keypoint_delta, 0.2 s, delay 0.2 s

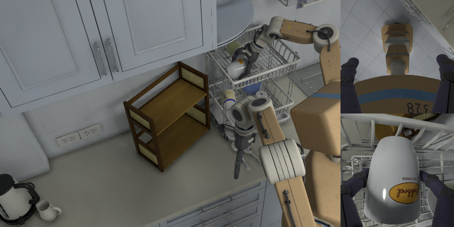R 195 1140 1371, -52 85 12, -27 -30 92, 72, tips 0 -50 146, 0 39 146. L 137 1030 763, 0 100 0, 41 0 91, 126, tips 0 75 146, 0 -74 147. Camera 1445, -8 72 69, 99 11 0

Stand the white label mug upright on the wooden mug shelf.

R502493499495493518506505482t500529496i500461489 L500500500500500500500500500
